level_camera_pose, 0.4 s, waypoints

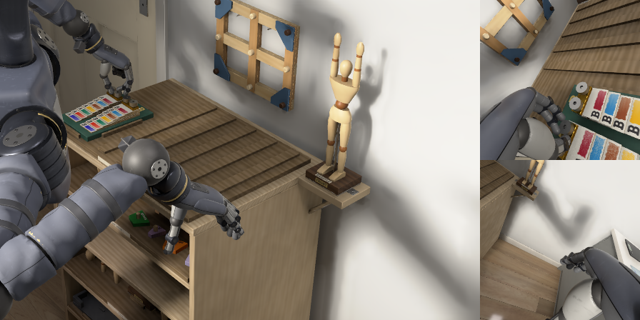R -41 851 1115, 0 100 0, 84 0 55, 96, tips 15 -12 123, 21 106 124, 4 106 125, -13 107 122, -28 104 102. L -308 1033 2021, 0 100 0, -100 0 -7, 14, tips 14 -32 123, 19 -70 126, 5 -51 120, -10 -42 57, -22 -41 51. Base. Camera 1109, 2 53 85, 100 -4 0
R490713529500600500584500555096t500500500i500500500m500500500r500500500l500500500 L423758755500600500400500493014t500500500i500500500m500500500r500500500l500500500 B500500500

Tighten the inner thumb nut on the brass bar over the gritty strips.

R490713529500600499584500555096 L423758754500600500400500492033t501509501i504500500m501481505r500502508l501502505 B501500500
